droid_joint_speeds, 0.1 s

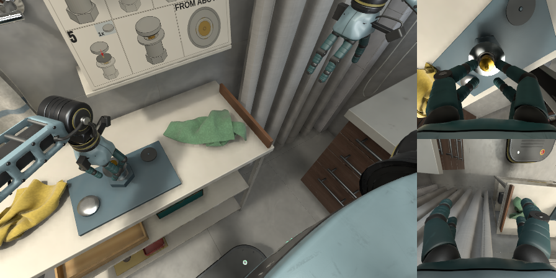R joints -40 84 66 112 -84 116 109, 348 -451 286, 0 0 -100, 0 100 0, 112, tips 19 -66 131, 19 66 131, -19 66 131, -19 -66 131. L joints 90 33 -101 85 -90 79 -82, 521 143 94, 0 1 -100, -70 -71 0, 27, tips 18 22 131, 19 -22 131, -19 -21 131, -19 21 131. Torso joints 655. Base. Camera 144 81 630, 47 -33 -82, -58 -82 0

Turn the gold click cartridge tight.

[0.00, 0.00, 0.00, 0.00, 0.00, 0.00, 0.00, 0.00, 0.000, 0.000, 0.000, 0.000, 0.000, 0.000, 0.000, 0.000, 0.000, 0.000, 0.000, 0.000, 0.02, 0.00, -0.03, 0.14, -0.05, -0.09, 2.32, 0.76, 0.000, 0.000, 0.000, 0.000, 0.000, 0.000, 0.000, 0.000, 0.000, 0.000, 0.000, 0.000, 0.000, 0.000, 0.000, 0.00]
